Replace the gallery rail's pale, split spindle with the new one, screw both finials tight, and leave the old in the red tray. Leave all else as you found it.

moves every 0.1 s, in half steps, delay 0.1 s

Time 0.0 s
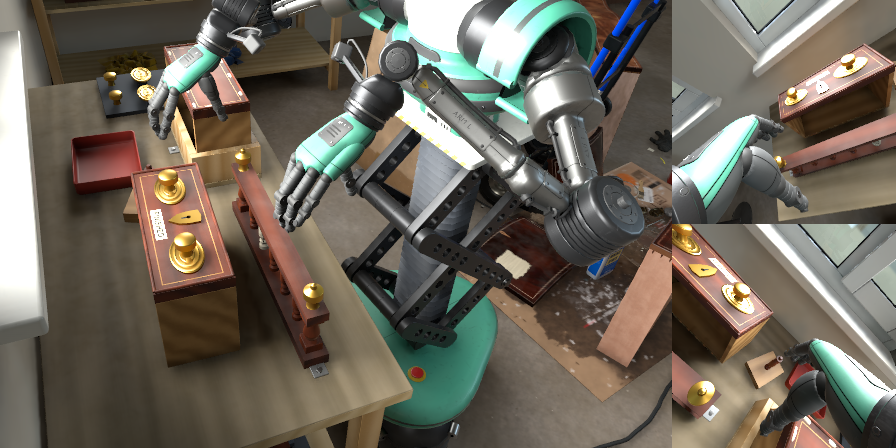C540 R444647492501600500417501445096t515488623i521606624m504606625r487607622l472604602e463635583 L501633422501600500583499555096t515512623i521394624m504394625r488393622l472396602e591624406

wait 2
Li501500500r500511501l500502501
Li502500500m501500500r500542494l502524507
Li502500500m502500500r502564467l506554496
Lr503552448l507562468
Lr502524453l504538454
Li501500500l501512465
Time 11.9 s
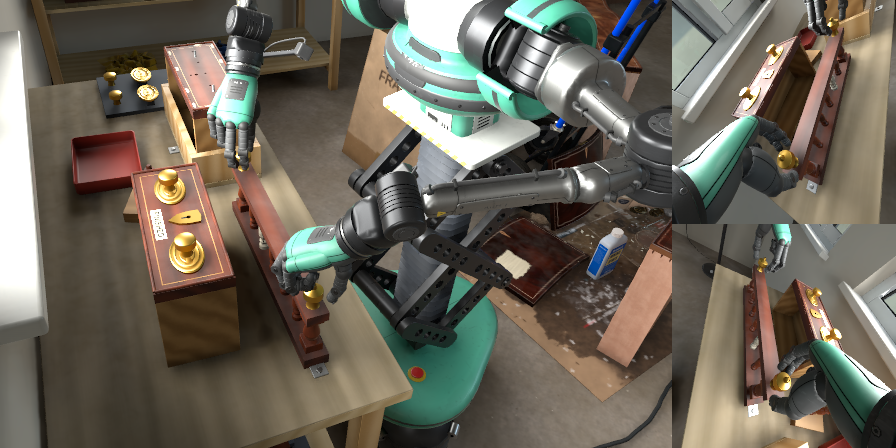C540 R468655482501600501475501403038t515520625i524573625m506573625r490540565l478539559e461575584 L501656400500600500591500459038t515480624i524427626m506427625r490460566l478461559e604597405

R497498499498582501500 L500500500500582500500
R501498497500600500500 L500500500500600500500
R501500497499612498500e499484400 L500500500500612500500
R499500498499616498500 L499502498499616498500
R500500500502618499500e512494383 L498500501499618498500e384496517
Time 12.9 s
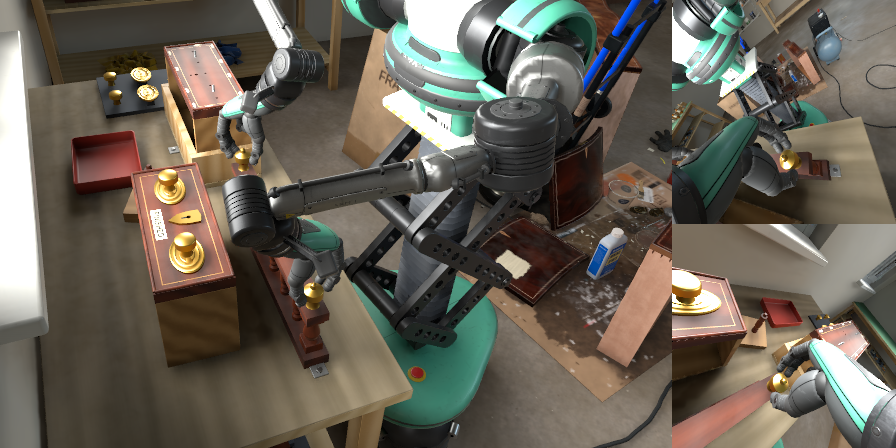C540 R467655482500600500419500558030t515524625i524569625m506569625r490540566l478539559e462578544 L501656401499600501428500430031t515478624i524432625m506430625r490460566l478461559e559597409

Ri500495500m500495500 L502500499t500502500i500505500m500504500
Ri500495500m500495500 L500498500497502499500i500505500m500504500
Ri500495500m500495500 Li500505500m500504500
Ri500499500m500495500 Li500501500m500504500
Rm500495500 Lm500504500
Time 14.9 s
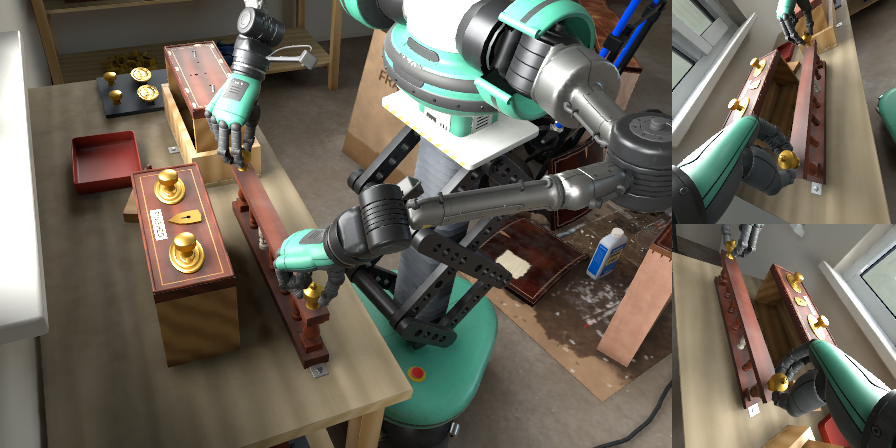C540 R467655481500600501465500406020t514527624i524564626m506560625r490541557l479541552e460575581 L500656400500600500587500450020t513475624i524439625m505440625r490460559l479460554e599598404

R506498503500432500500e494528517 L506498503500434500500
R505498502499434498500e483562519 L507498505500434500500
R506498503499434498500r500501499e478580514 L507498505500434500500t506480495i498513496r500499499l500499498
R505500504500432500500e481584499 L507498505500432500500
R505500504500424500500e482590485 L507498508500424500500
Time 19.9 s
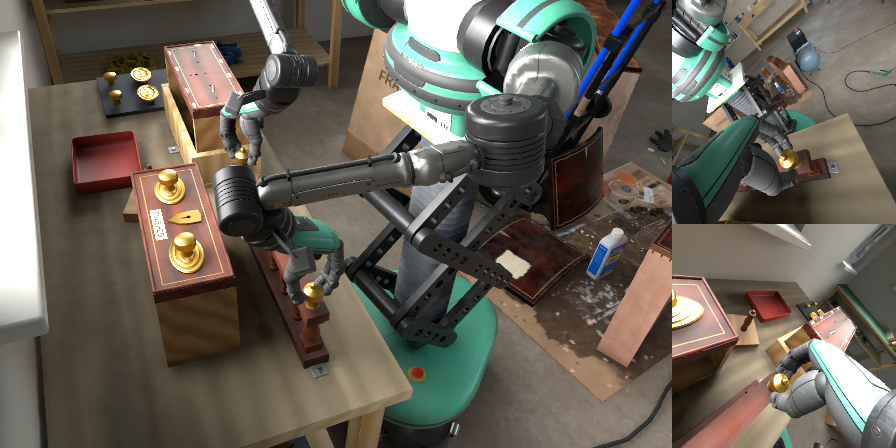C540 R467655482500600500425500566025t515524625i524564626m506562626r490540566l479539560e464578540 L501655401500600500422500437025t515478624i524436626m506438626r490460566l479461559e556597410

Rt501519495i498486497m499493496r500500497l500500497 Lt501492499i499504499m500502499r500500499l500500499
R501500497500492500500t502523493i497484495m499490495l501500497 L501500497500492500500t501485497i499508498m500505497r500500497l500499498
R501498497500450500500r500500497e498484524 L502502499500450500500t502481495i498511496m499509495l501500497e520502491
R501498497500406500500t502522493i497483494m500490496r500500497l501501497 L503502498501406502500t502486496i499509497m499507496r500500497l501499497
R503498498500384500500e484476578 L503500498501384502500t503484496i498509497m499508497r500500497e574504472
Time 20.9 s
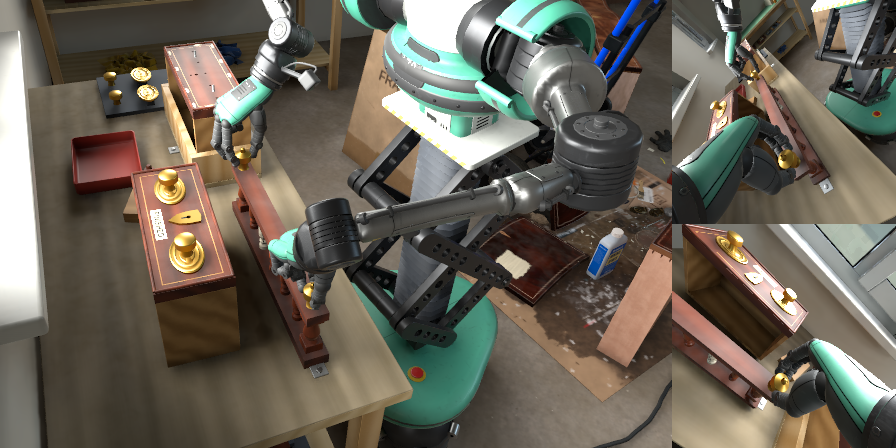C540 R467655481500600501413500450021t514527624i524563626m506562625r490540559l479540553e460574568 L500656400501600499534499406021t513474624i524438625m506439625r490460559l479460554e582598403

R505498502500404500500e506504568 L507498501502402503500
R505498502499422498500t504522493r499501499l500501499 L506498503502420503500
R505498502499432498500e506496522 L506498503501430502500t506481495r500499499l500499499
R504498503499434498500e498516517 L506498503500434500500
R504498503499434498500r500502499l500501499e486554519 L507498505498434501500
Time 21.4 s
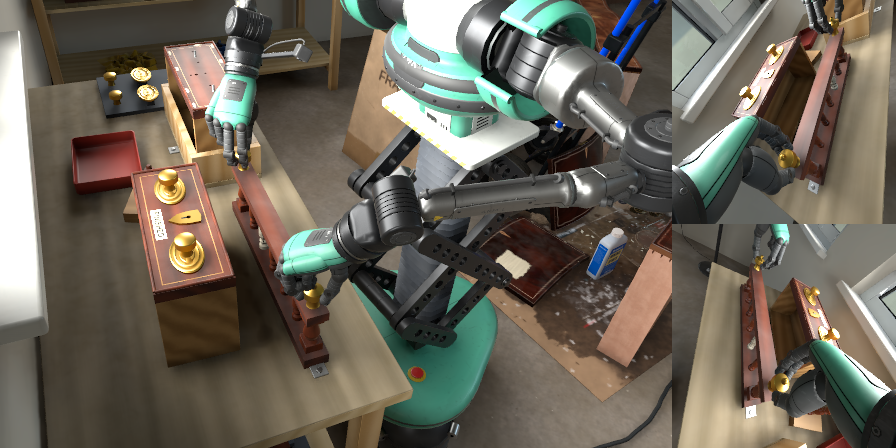C540 R467655481500600501486501401021t514527624i524563626m506562625r490542556l478541552e461575583 L500656399500600500595500470020t513474624i525438626m506439625r490459557l478459552e603598405

R504498503500434500500e478580514 L506498506498434501500t507481495i497512496r499499499
R502498503500434500500e480586502 L506498506500434500500
R502498503502428499500e482584485 L506498506500426500500
R501500506502420499500e485578469 L504498507500418500500
R501500506500412500500 L504498507500412500500t506483495i498514495m500511495r500499500
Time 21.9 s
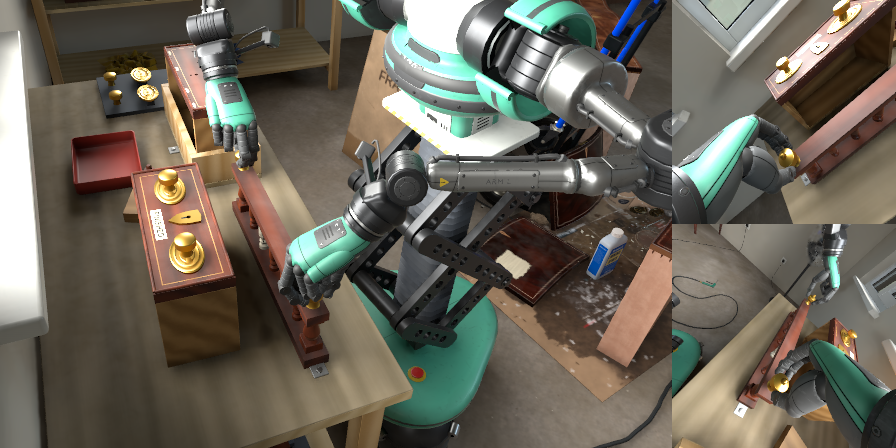C540 R467655481500600500542501409021t515526624i524563626m506561625r490543556l478542551e456594584 L501656399500600500597500526021t514473624i524436626m506438625r490458556l478458551e609598406

R500500504502400499500 L502500508500400500500
R500500504502390499500 L502500508500390500500
R500500504502384499500e501510396 L499500507500384500500
R500500504501382502500e509492389 L498500505501382497500e383476497
R499500503501380502500e518486393 L498500505501380497500e379476506
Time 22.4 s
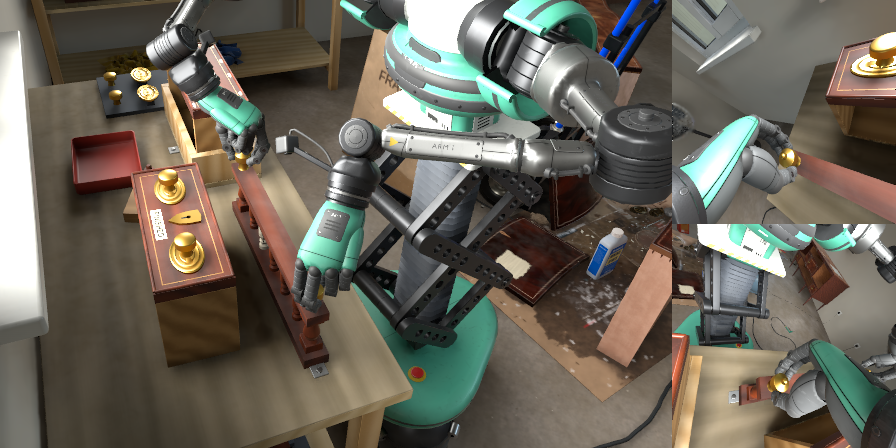C540 R468655481501600500600499492021t515526624i524563626m506561625r490543556l478542551e454603564 L501656399499600501525500597021t516473624i524437626m506439625r490457556l478458551e594594404

R499500503501380502500t503517496i498486496m500493497 L497498504499380498500
R498500501501380502500t503516496e527466414 L496500505499380498500t503481495m499509497e394490523
R498500501501386502500t503513497i498489497m500494498e530444431 L496500505499386498500t503484496i498511497m499507498e407468527
R497500499501430502500t501505499i499496499m500498499 L497498502499430498500t501494499i499504499m500503499e442466523
R497500499500488500500t499500500i499500500m500501500 L496500500499486498500t501501500i500499500m501500500
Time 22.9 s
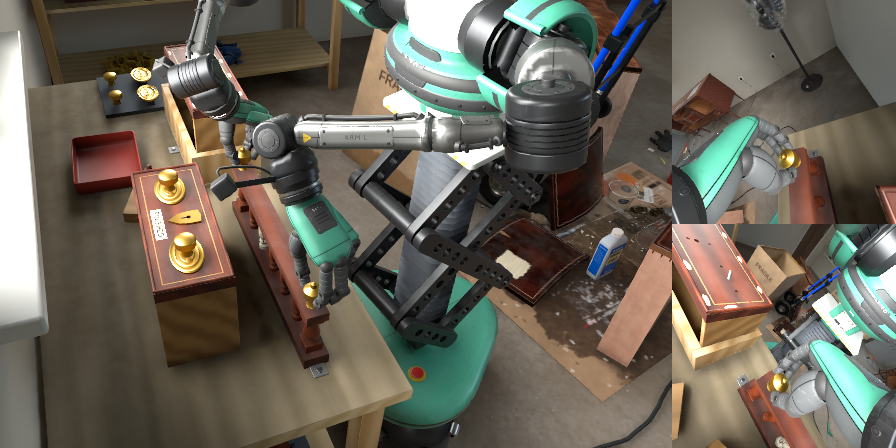C540 R468655481500600500556500583021t516526625i525563627m506561625r490543556l478542551e460596540 L501655400500600500429500570021t515474624i524437626m506439625r490457556l478458551e566589408

R496500500500550500500t499499500i499501500m500501500e491500521 L496500500500546500500t501501500i500499500m501499499
R497502499500594500500t499499500i499502500m500502500 L497500499500592500500t501502500i500498500m500498500
R498500501500616500500t500498499i500502499m500502499e474504576 L498498501500616500500t500502500i500498500m500498499
R498500501497622499500t500495500i500505499m500504499r500499501l500500501 L499498503500620500500t500505500i500494500m500495500r500500501l500500501
R500498500497622499500t500493499i500511498m500509499r500498504l500499504e478496604 L500498504500620500500t500505500i500493500m500490500r500502503l501502503e611512490
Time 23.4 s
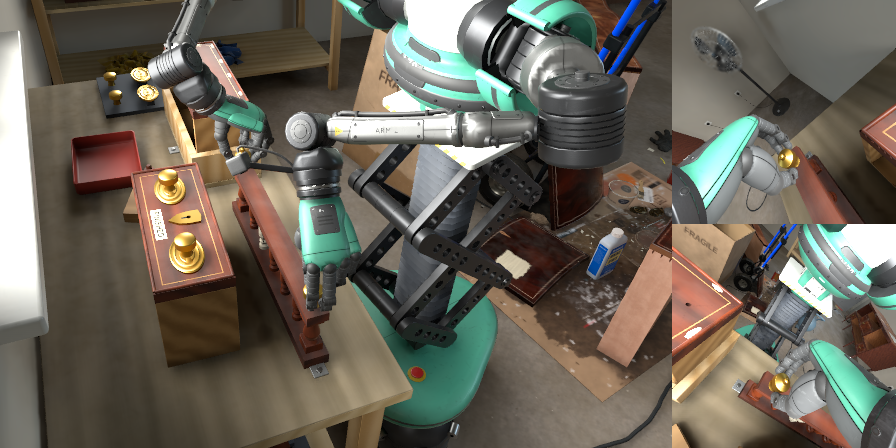C540 R468655481500600501590500543026t515524625i524566627m506565626r490543556l478542551e457595547 L501656399500600500474500597026t516476624i524434626m506436625r490457556l478458551e575586406

R501498502499622498500t501496500i499509499m500509500l500499503 L500498504498618501500t500503500m500490500r500503504l501503504
R501496502499620498500t501500500i500504499m500505500r500498506l501498505e495484610 L500498504498616501500m500495500r500502507l500501504
R500498500497616499500r500500504l500500503 L503500501500614500500t500499500l500500503e596546508
R502496499496606497500m500499500r500500504l500500503 L502498499501604502500m500501500r500500504l500500503
R503498501496596497500i500499500r500500502l500500502e514464570 L501500497501590502500r500500502
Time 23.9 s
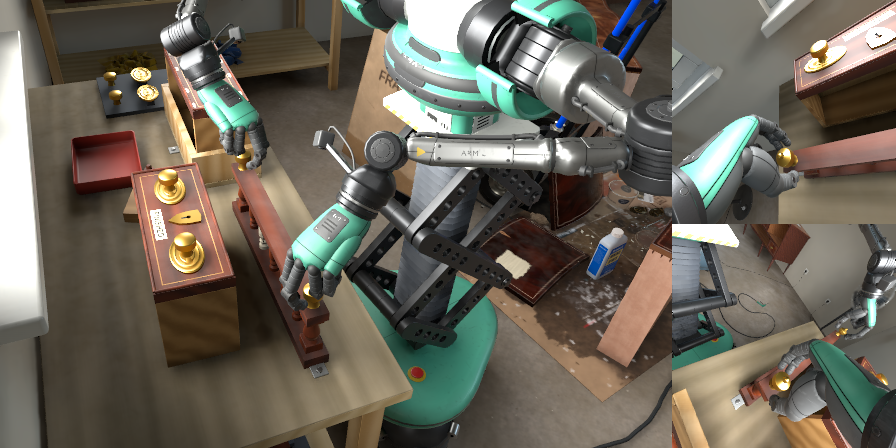C540 R467656481499600502574502433039t515520624i524574625m507574625r490541562l478540556e455592574 L501656400501600500580499560038t515480624i524427626m506426625r490460564l478460557e602593405

R502496499496588497500r500500502 L499496498501584502500r500500502
R502496499496576497500r500500502l501500501 L501498497501576502500l501500501
R503498501497568499500l501500501 L501500497501568502500l501500501
R503498501499564498500r500499501 L502500499500564500500
R503498501501564497500l500499501e508476498 L500500500500564500500l500500501
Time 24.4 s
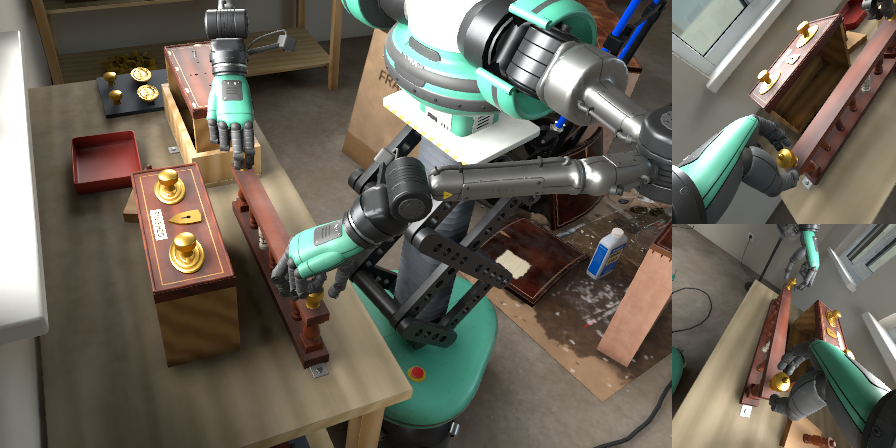C540 R467655481500600500516500401038t515520624i524573625m506574625r490541565l478540558e459581585 L501655400500600500600500499038t516480624i524427626m506426625r490460566l479461559e608596406

R502500499502570499500l500499501e496510497 L500500500500568500500e465508495
R499500498500574500500 L500500500500574500500
R497498499498578501500 L500500500500578500500
R499498498500592500500 L500500500500592500500
R501498497500608500500e496484411 L500502500499606498500
